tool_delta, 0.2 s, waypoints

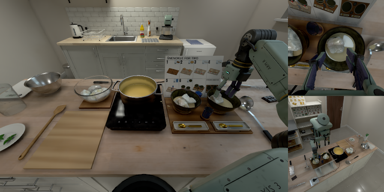R 404 335 418, 0 100 0, 99 0 11, 61. Base. Head 0 40. Camera 458, 0 64 76, 100 0 0

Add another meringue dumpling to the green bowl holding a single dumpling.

R500500500 B500500500
